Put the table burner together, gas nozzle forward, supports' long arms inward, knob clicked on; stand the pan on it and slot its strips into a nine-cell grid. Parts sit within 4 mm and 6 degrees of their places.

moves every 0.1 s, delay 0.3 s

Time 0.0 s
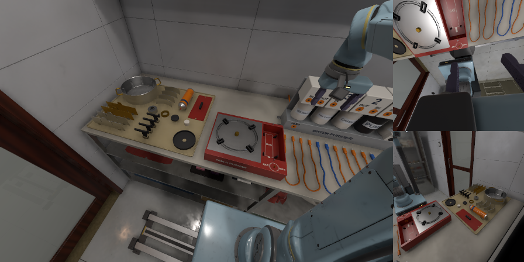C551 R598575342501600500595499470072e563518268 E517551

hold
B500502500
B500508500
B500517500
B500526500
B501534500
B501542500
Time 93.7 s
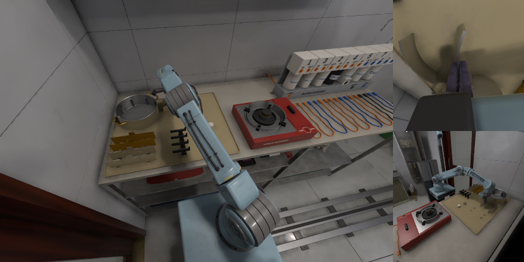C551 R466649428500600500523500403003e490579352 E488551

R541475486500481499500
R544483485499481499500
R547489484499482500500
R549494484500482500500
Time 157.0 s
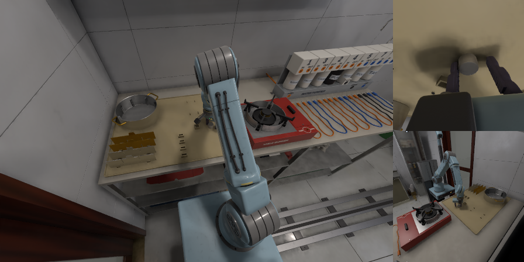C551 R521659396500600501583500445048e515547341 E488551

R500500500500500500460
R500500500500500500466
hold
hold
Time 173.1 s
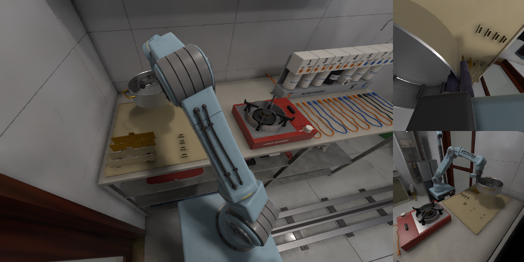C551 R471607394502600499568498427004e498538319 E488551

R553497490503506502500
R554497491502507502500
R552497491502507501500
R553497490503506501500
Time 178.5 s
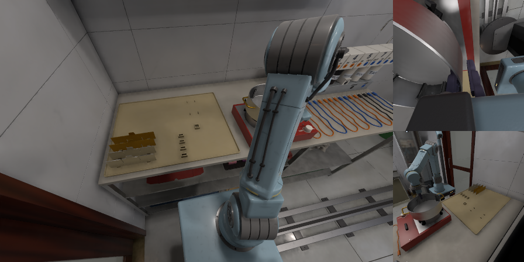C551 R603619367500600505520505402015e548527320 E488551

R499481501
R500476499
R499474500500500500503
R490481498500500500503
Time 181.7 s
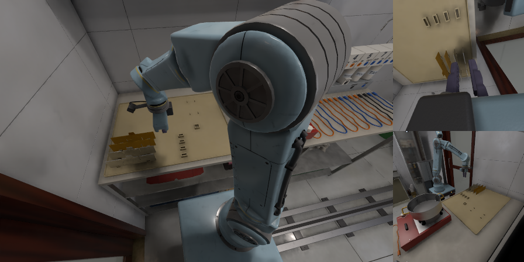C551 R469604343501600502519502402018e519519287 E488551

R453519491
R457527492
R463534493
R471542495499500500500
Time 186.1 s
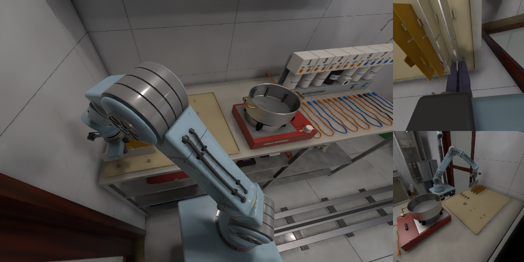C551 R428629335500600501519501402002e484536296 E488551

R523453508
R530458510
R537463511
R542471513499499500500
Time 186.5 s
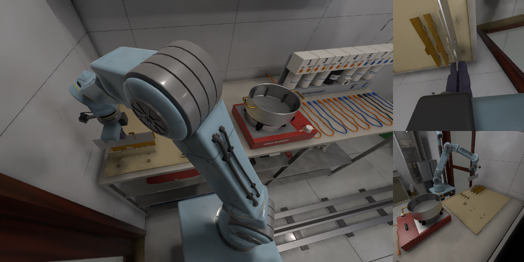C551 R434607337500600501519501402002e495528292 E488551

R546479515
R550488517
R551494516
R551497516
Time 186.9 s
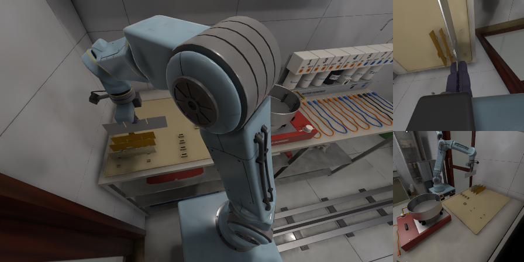C551 R451592343500600500520501402002e509522290 E488551

R551499516
R551500516
R552500517
R552499517
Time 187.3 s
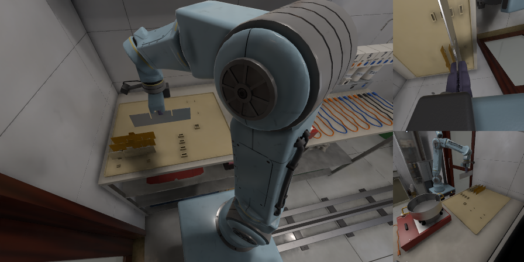C551 R473589349500600500520500402002e522518287 E488551

R552500517
R551500516
R551500516
R551499516
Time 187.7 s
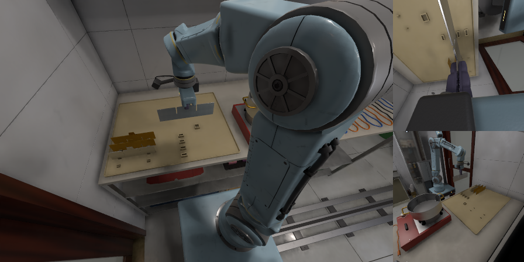C551 R496589356500600500520500402002e530517285 E488551

R551499517
R552500517
R552500517
R551500517
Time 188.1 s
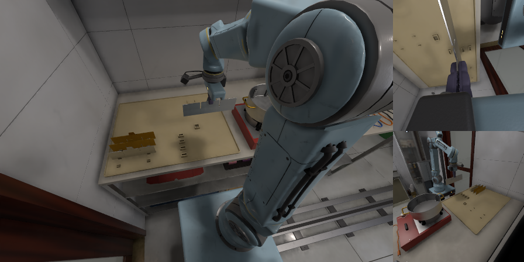C551 R519589363500600500520500402002e535516285 E488551

R550500517
R551500517501501500500
R552499517
R552499516
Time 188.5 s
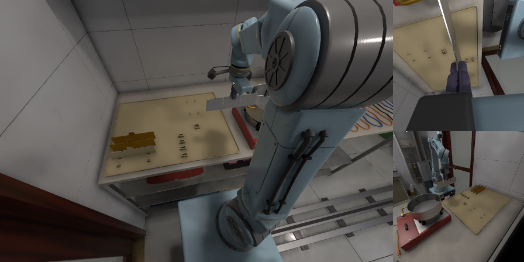C551 R542589370500600500520500402002e536517290 E488551

R552500516
R552501517
R551501517
R551502517
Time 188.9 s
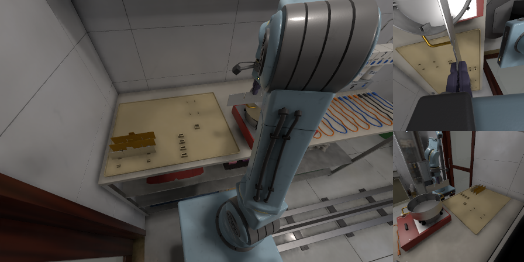C551 R565589377500600500520500402002e537519300 E488551

R550503516
R542504514
R531506510
R517506505
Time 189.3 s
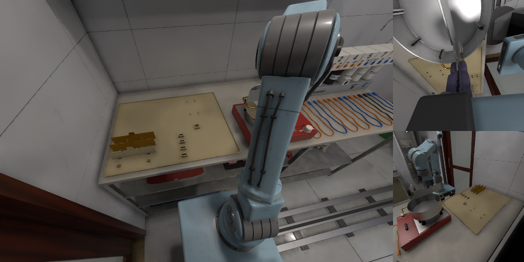C551 R588590384500600500520500402002e542525315 E488551

R506506502e499503506
hold
hold
hold
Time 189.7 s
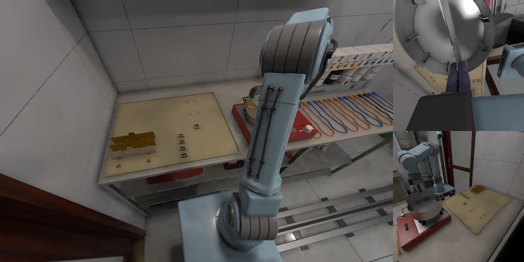C551 R599593388500600500519500402002e548530324 E488551

hold
hold
hold
hold
R500504500500500499500
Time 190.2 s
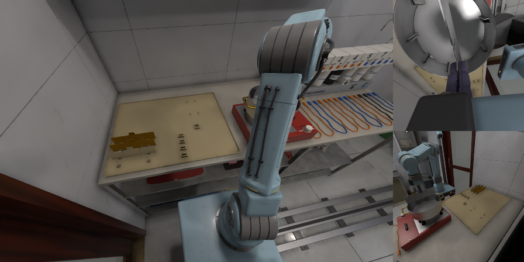C551 R599593388501600500519500402002e547530325 E488551

R500508500
R500509499499500499500
R501509498
R501509496
R501509495
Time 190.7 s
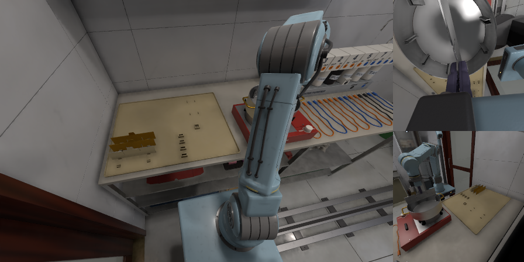C551 R599596388502600500520500402002e547531325 E488551

R500510497
R500512499
R500518500
R500522500
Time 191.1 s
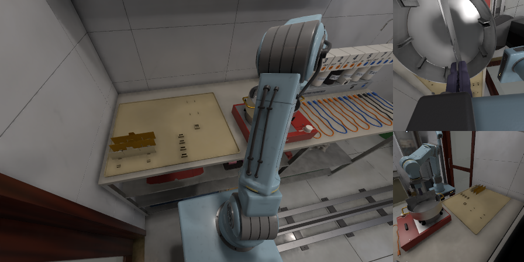C551 R600600386502600499519499402002e547531325 E488551

R500523500
R500522500
R500519500
R500514500
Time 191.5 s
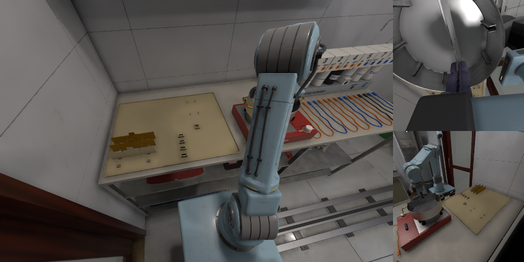C551 R600608386502600499520499402002e547532327 E488551

R500507500
hold
hold
R500501500500500500510
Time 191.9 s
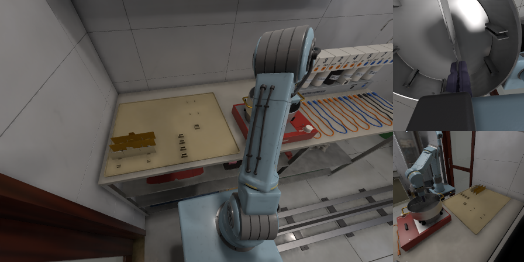C551 R600615386502600499520499402002e547534330 E488551

R500501500501500500508
hold
R500500500
R500499502
R499497504
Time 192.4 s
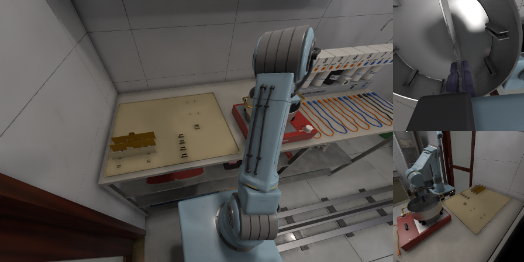C551 R600616386502600499520499402011e547534330 E488551

R499489504
R499477502
R494474499500500500503
R485483496
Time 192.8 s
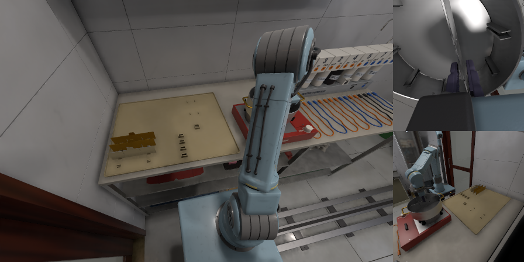C551 R599615387502600500520500402014e547534330 E488551

R472492494
R460495490
R452496488
R449498487
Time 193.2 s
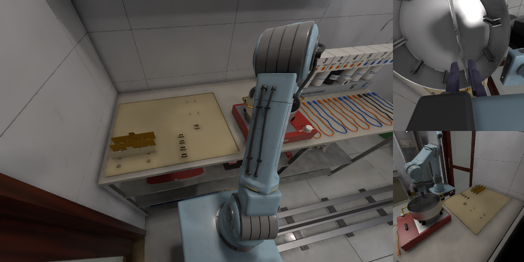C551 R596606387502600500520500402017e545531326 E488551

R449499487
R449499487
R448500487499500501500
R449500488
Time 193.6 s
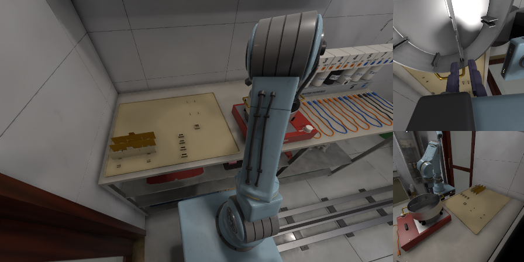C551 R576605382502600500520500402017e537525315 E488551

R449500488
R448500487
R449500487
R449500488
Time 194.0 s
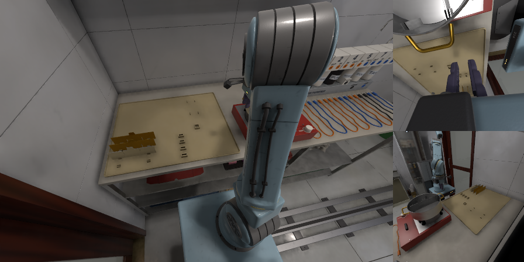C551 R554604377502600500520500402017e532521305 E488551

R449500488
R449501487
R449500487
R449500488
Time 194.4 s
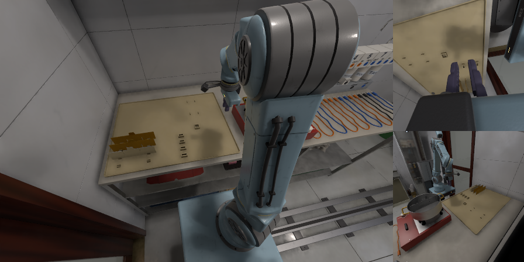C551 R531604372501600500519500402017e529519297 E488551

R449500488
R449500488e483503496
R449500488
R448500488
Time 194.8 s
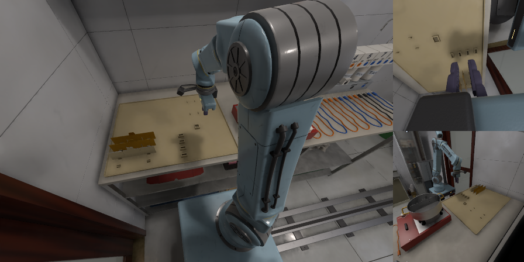C551 R509605367501600500519500402017e525519294 E488551

R449500488
R449500487
R449500487
R449500488
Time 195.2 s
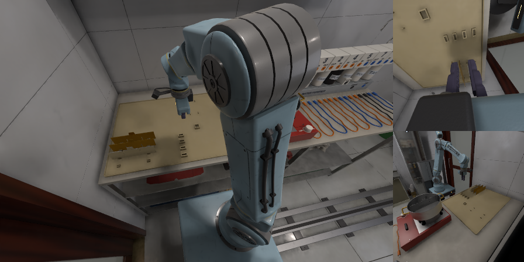C551 R486604361501600500519500402017e517520293 E488551

R449502488
R449505488
R450510488
R452515488
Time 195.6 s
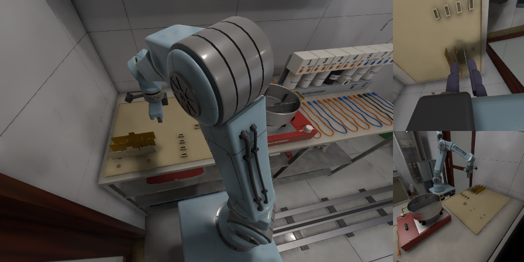C551 R463604356501600500519500402017e507524293 E488551

R454522489
R459530491
R467538493
R475544494501500501500
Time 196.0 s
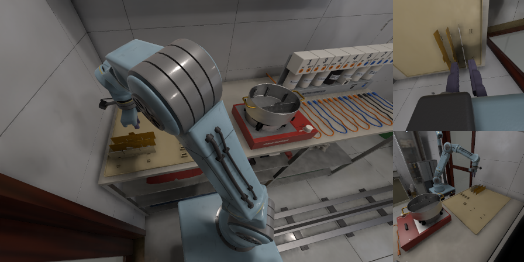C551 R441609351501600500519500402017e494530294 E488551

R485543496
R493538498
R498527500
R500516500
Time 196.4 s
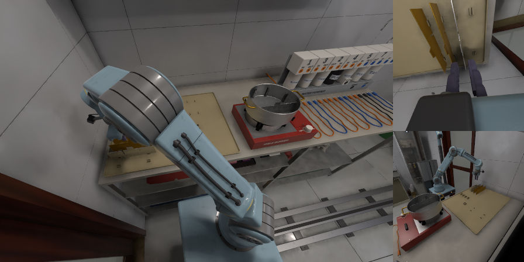C551 R426624348501600501519500402017e480539296 E488551

R500507500
hold
hold
hold
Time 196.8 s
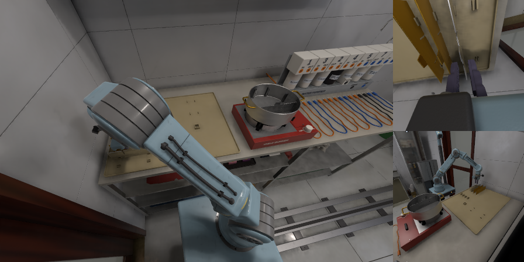C551 R424637347500600501519501402017e475544298 E488551

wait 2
R501507500
R502514500
R501517500
R501515500
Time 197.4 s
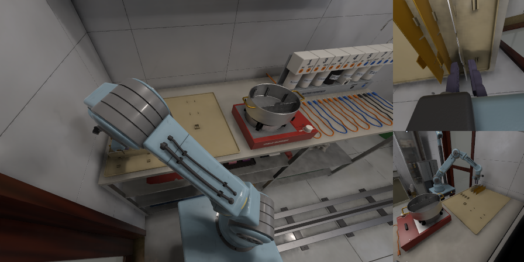C551 R424637347500600501519501402017e475544298 E488551

R500513499
R500511499
R500508499
R501505499
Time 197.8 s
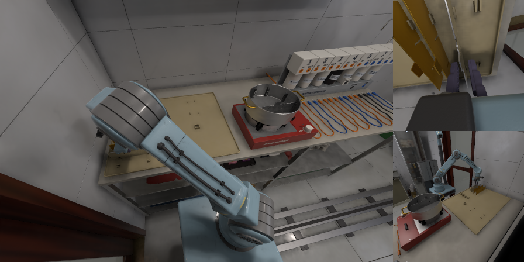C551 R425644347500600501519501402017e473546299 E488551

hold
hold
R500500500500500500483
hold
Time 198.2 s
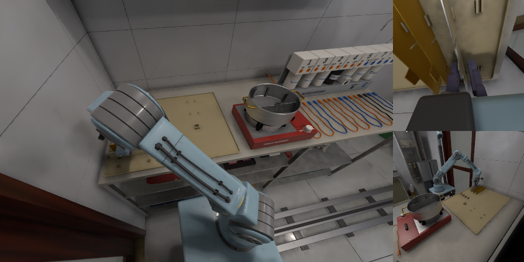C551 R425647347500600501519501402017e472548300 E488551

hold
hold
hold
hold
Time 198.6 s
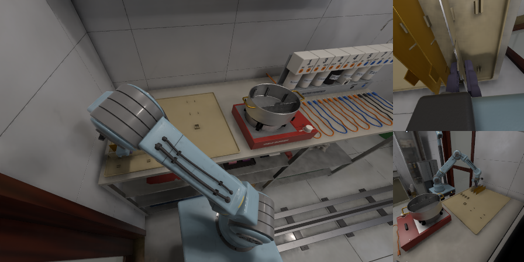C551 R425648346500600501519501402006e472548300 E488551

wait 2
R500491500
R500482500
R500473500
R501468500
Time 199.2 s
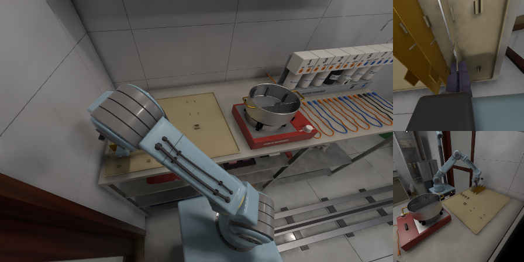C551 R425648346500600501519501402002e472548300 E488551

R503458501
R505450502
R509447503
R513448504
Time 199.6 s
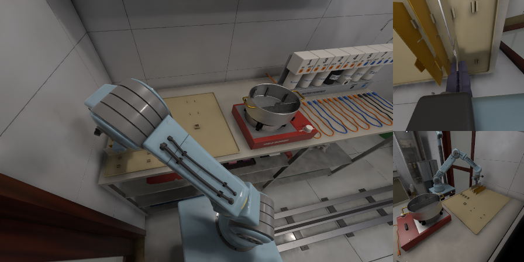C551 R425637346500600501519501402002e476543297 E488551

R518450506
R524452508
R531457511
R536464513499499499500
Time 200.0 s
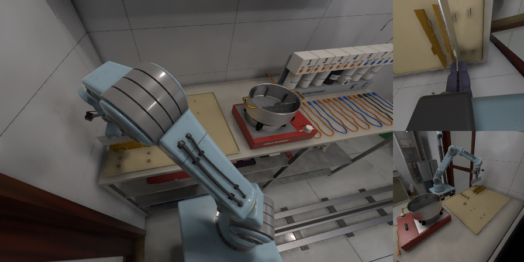C551 R429615348500600501519501402002e485535294 E488551

R542472515
R546480516500500500500
R549488516
R550494517
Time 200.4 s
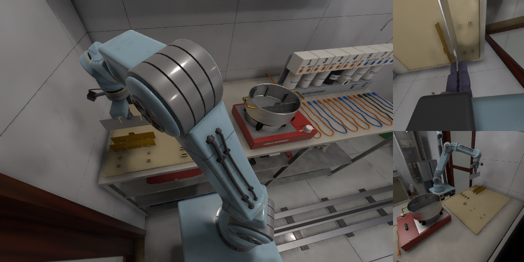C551 R442596352500600501520500402002e497528293 E488551

R551498518
R551499518
R551500518
R551500517
